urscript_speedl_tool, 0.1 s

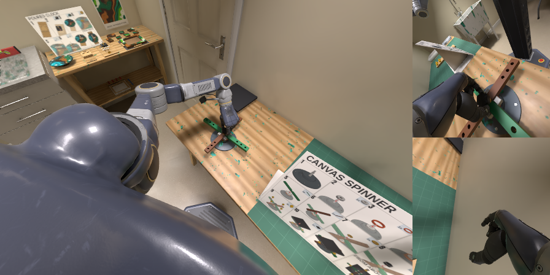R 754 344 84, 40 92 5, -13 0 99, 47, tips 15 5 124, 14 89 125, 6 44 74, -10 40 66, -21 39 59. L 97 585 417, 1 100 0, -40 0 92, 18, tips 16 -25 124, 15 -69 125, 6 -45 62, -10 -43 56, -22 -42 51. Base. Head 34 57. Camera 676, 0 84 54, 100 0 0

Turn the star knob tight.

speedl(in_tool([0.000, 0.000, 0.000, 0.00, 0.00, 0.00]), a=5) # right
rq_move(131) # right
set_thumb([0.000, 0.000, 0.000]) # right
set_index([0.000, 0.000, 0.000]) # right
set_middle([0.000, 0.000, 0.000]) # right
set_ring([0.000, 0.000, 0.000]) # right
set_little([0.000, 0.000, 0.000]) # right
speedl(in_tool([0.000, 0.000, 0.000, -0.07, 0.03, 2.21]), a=5) # left
rq_move(248) # left
set_thumb([0.000, -0.016, -0.002]) # left
set_index([0.000, 0.011, -0.001]) # left
set_middle([0.000, 0.000, 0.000]) # left
set_ring([0.000, 0.000, 0.000]) # left
set_little([0.000, 0.000, 0.000]) # left
set_base([0.000, 0.000, 0.00])
set_head([0.00, 0.00])
